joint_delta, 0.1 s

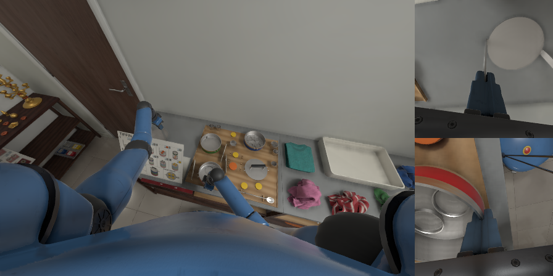R joints -38 -7 92 9 -75 -41, 336 24 52, 6 23 -97, -97 23 0, 4. L joints 17 42 44 8 -78 -46, 674 369 170, 16 -9 -98, 47 88 0, 3. Torso joints 831. Base. Camera 100 5 944, 55 4 -84, 7 -100 0

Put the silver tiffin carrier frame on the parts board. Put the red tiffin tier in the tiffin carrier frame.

R501500499500501499496 L500501498500501500497 B500500500
